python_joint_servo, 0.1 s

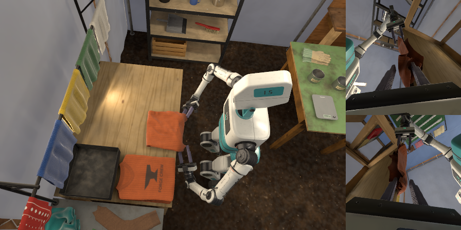R joints 39 52 -106 77 -142 -81 -124, 368 -146 777, 33 87 37, -74 0 67, 43. L joints 33 40 -99 68 -148 -82 -132, 367 86 752, 27 -87 42, 85 0 -53, 54. Torso joints 282. Base. Camera 495 628 2304, -2 -46 -89, -100 -6 6
right.servo_j([0.683, 0.907, -1.859, 1.351, -2.483, -1.422, -2.166])
right.gripper.move(0.043)
left.servo_j([0.578, 0.702, -1.729, 1.179, -2.574, -1.430, -2.301])
left.gripper.move(0.054)
torso.move(0.282)
base.move(0.000, 0.000, 0.000)

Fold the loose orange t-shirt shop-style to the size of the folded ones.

right.servo_j([0.680, 0.919, -1.854, 1.380, -2.472, -1.396, -2.186])
left.servo_j([0.566, 0.734, -1.721, 1.248, -2.549, -1.369, -2.333])
